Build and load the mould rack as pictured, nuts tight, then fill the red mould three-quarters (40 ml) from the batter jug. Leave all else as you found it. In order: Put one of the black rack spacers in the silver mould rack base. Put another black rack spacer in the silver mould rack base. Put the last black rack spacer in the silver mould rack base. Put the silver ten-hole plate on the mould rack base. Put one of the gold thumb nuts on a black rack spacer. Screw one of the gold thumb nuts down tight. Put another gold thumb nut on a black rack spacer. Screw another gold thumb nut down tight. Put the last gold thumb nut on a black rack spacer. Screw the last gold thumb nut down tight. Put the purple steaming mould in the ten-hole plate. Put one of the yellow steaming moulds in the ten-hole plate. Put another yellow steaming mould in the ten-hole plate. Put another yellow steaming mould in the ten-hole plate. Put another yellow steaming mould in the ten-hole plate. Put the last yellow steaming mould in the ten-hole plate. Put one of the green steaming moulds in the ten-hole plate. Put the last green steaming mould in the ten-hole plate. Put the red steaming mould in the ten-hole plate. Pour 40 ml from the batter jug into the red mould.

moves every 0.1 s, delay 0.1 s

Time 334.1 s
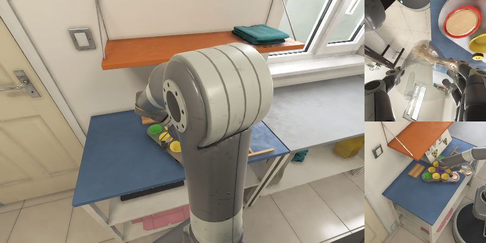C542 R522625354574566491486529595106t500436676i530560678m500566678r470558678e513526287 E469542

R468476494501494503500
R465480499501493504500
R462485504500492505500
R461493513500491506500
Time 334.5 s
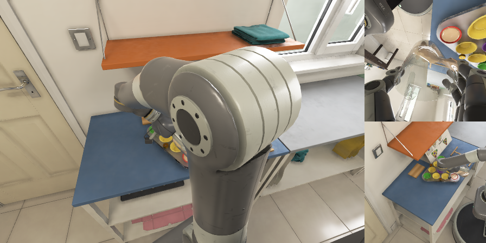C542 R507616352570571499475526593106t500436676i530560678m500566678r470558678e514525283 E469542

R461500520501491506500
R461504524501491506500
R461506525501490506500
R461507526500490507500
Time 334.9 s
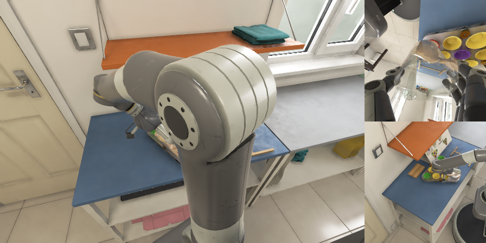C542 R490616361563577509460522589106t500436676i530560678m500566678r470558678e508526289 E469542

R461507526500490507500
R461507526500490507500
R460507526500490507500
R460507527500490507500
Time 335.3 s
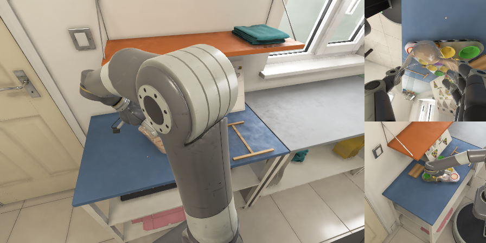C542 R474619371555582517447519583106t500436676i530560678m500566678r470558678e503528295 E469542

R460507527500490506500
R459507526500490507500
R459507526499490507500
R459506526499490507500
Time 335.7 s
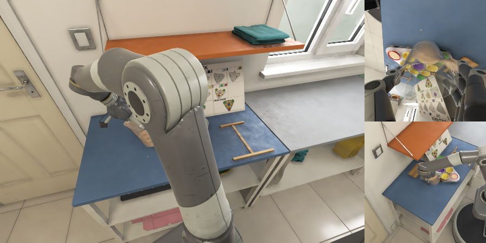C542 R453623383542588523432513572106t500436676i530560678m500566678r470558678e494534306 E469542

R459507527499490507500e487514524
R459507526499490507500
R459507527498490507500
R457506526498490506500
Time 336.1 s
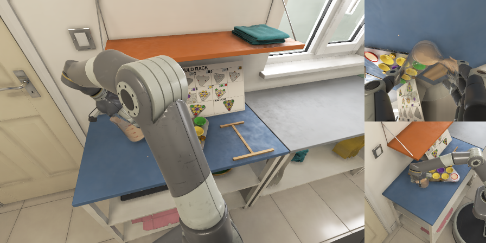C542 R434626394530592526421509561106t500436676i530560678m500566678r470558678e486541316 E469542

R457507526498490506500
R457507525498490507500
R459506525498491507500
R463506523498492506500
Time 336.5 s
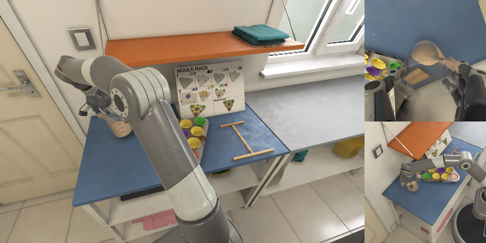C542 R415630405518595525413504549106t500436676i530560678m500566678r470558678e477553327 E469542

R468506520498492505500
R477507514499494503500
R487508508500497502500
R494507504
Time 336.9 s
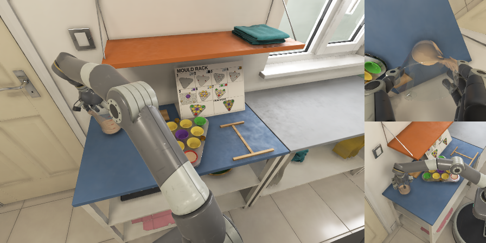C542 R402633412511597523408501540106t500436676i530560678m500566678r470558678e470563333 E469542

R499504502
R500503501
R501502500500500501500
hold
